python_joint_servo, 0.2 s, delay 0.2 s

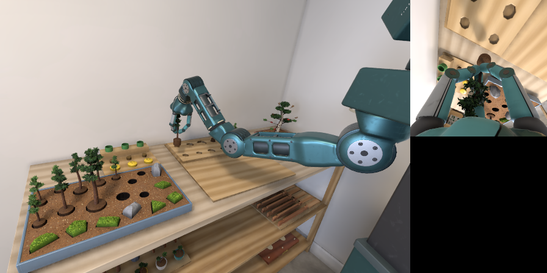R joints -44 67 68 -19 -87 -158, 571 416 156, 15 11 -98, -95 -27 -17, 1, tips 0 -5 151, 9 5 153, -9 5 152. Torso joints 542. Base. Camera -278 468 477, 91 -20 -37, -17 -98 10
arm.servo_j([-0.763, 1.161, 1.185, -0.324, -1.521, -2.759])
arm.gripper.move(0.001)
arm.move_thumb(0.000, -0.005, 0.151)
arm.move_index(0.009, 0.005, 0.153)
arm.move_middle(-0.009, 0.005, 0.152)
torso.move(0.542)
base.move(0.000, 0.000, 0.000)

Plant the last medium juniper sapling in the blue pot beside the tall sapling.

arm.servo_j([-0.933, 1.172, 1.201, -0.360, -1.580, -2.734])
arm.gripper.move(0.000)
arm.move_thumb(0.000, -0.003, 0.150)
arm.move_index(-0.002, -0.003, 0.146)
arm.move_middle(0.003, -0.002, 0.145)
